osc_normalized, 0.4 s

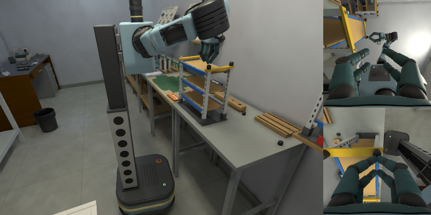R 372 -155 1156, -2 10 -100, -98 -18 0, 0, tips 18 -7 131, 19 6 132, -19 6 132, -19 -7 132. L 330 255 1220, 17 -99 -1, -3 -2 100, 31, tips 19 23 131, 19 -23 131, -19 -23 131, -19 23 130. Base. Camera -7 -956 1350, 15 87 -47, 98 -19 -3

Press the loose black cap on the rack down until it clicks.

[-0.001, 0.008, -0.103, 0.000, 0.000, 0.000, 1.00, 0.000, 0.038, -0.016, 0.000, -0.059, -0.024, 0.000, -0.049, -0.028, 0.000, 0.061, -0.028, -0.005, 0.004, 0.001, 0.000, 0.000, 0.000, 0.46, 0.000, 0.000, 0.000, 0.000, 0.000, 0.000, 0.000, 0.000, 0.000, 0.000, 0.000, 0.000, 0.000, 0.000, 0.000]
